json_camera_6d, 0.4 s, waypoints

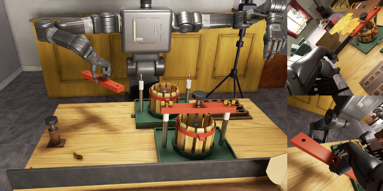R -213 -83 1123, -1 89 46, 68 -33 65, 37, tips 15 20 124, 24 72 126, 6 72 125, -10 43 55, -22 42 51. L 546 -177 995, 0 89 46, 19 -45 87, 19, tips 15 -29 125, 24 -64 126, 7 -64 126, -10 -40 66, -21 -39 60. Base. Camera 674, 0 -89 -46
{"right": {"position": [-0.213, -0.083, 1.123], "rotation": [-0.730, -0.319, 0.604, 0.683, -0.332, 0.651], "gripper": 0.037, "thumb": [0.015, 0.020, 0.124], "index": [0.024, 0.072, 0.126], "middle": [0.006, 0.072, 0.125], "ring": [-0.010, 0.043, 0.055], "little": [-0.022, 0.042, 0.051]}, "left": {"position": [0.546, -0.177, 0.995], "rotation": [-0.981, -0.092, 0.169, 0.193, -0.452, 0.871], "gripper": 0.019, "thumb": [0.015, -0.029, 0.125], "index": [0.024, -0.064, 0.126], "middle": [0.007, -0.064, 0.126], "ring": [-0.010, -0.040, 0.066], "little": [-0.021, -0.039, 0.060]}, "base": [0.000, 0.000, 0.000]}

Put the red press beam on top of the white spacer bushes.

{"right": {"position": [-0.090, -0.146, 1.100], "rotation": [-0.903, -0.200, 0.381, 0.430, -0.419, 0.800], "gripper": 0.023, "thumb": [0.017, 0.042, 0.119], "index": [0.023, 0.061, 0.123], "middle": [0.005, 0.062, 0.122], "ring": [-0.010, 0.043, 0.055], "little": [-0.022, 0.042, 0.051]}, "left": {"position": [0.547, -0.177, 0.995], "rotation": [-0.981, -0.093, 0.169, 0.193, -0.452, 0.871], "gripper": 0.019, "thumb": [0.015, -0.029, 0.125], "index": [0.024, -0.064, 0.126], "middle": [0.007, -0.064, 0.126], "ring": [-0.010, -0.040, 0.066], "little": [-0.021, -0.039, 0.060]}, "base": [0.000, 0.000, 0.000]}
